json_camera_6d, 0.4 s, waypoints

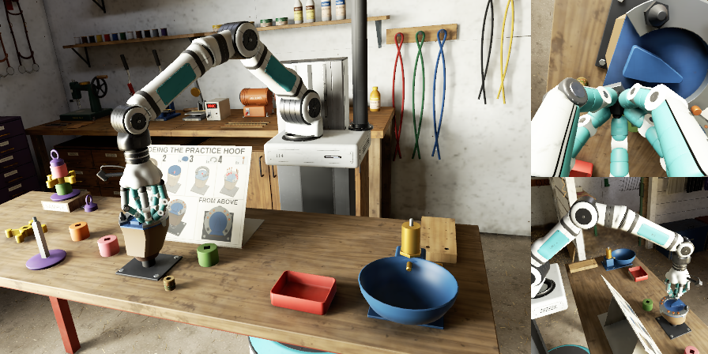R -301 100 1094, 9 94 33, 83 -25 49, 16, tips 0 -18 145, 13 -4 146, 8 10 146, -10 14 145, -16 -6 147. Base. Camera 596, -9 -94 -33
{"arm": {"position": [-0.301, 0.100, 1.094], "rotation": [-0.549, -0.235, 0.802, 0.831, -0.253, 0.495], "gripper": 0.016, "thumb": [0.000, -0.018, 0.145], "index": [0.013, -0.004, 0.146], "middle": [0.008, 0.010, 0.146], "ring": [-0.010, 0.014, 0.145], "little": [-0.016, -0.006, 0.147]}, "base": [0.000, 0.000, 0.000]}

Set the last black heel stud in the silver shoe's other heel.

{"arm": {"position": [-0.300, 0.100, 1.094], "rotation": [-0.082, -0.329, 0.941, 0.993, -0.111, 0.048], "gripper": 0.000, "thumb": [0.000, -0.015, 0.144], "index": [0.005, -0.001, 0.141], "middle": [0.003, 0.004, 0.141], "ring": [-0.007, 0.010, 0.142], "little": [-0.007, -0.002, 0.142]}, "base": [0.000, 0.000, 0.000]}
